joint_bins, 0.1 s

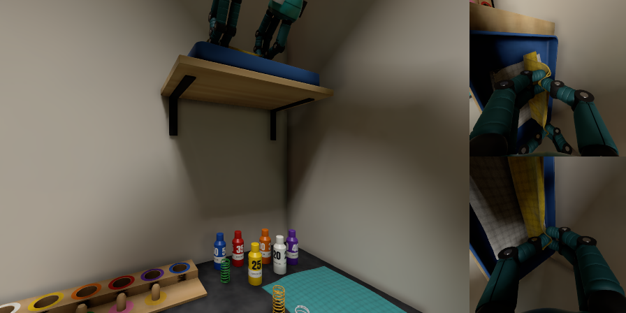R joints 127 41 -49 49 78 -83 9, 708 -74 527, 62 33 -71, 63 33 70, 0, tips 0 -5 142, 12 5 144, -12 6 144. L joints 149 28 -92 48 -96 96 73, 641 44 527, 62 33 -72, 63 33 70, 0, tips 0 -1 140, 12 -11 145, -12 -9 145. Torso joints 431. Base. Head 0 0. Camera 193 0 279, 100 0 0, 0 -100 0

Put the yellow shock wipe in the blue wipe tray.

126 130 128 132 129 125 130 0 128 128 128 128 128 128 128 128 128 127 130 129 132 130 129 131 0 128 128 128 128 128 128 128 128 128 128 128 128 128 128 128
